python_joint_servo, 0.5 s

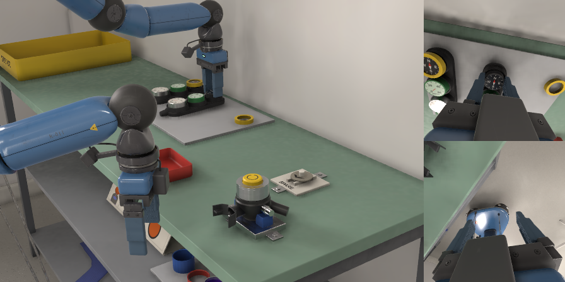R joints -8 7 99 0 -106 8, 475 -161 45, 0 0 -100, 0 -100 0, 94. L joints 44 41 46 0 -87 -6, 504 618 51, 0 0 -100, 61 -79 0, 41. Torso joints 788. Base. Camera 710 -1014 564, -12 92 -38, 99 11 -4
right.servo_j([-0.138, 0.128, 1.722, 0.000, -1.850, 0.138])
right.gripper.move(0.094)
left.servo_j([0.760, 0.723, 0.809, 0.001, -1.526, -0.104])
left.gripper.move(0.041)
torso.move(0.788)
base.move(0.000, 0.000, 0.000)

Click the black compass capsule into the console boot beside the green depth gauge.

right.servo_j([-0.138, 0.127, 1.722, 0.000, -1.849, 0.138])
left.servo_j([0.760, 0.726, 0.787, 0.001, -1.510, -0.104])
left.gripper.move(0.055)
